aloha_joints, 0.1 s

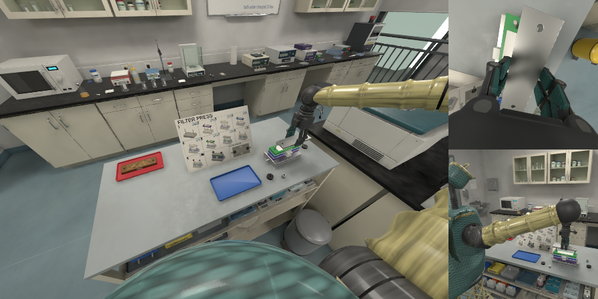R joints 152 65 15 109 -73 -69 -76, 634 -531 175, -1 0 -100, -98 -18 1, 56. Torso joints 685. Base. Head -14 44. Camera 130 -23 687, 70 -17 -70, -24 -97 0
[2.647, 1.131, 0.265, 1.895, -1.270, -1.212, -1.321, 0.50, 0.685, 0.000, 0.000, 0.000, -0.241, 0.768]

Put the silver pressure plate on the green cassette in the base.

[2.576, 1.089, 0.319, 1.849, -1.242, -1.197, -1.331, 0.41, 0.684, 0.000, 0.000, 0.000, -0.241, 0.768]
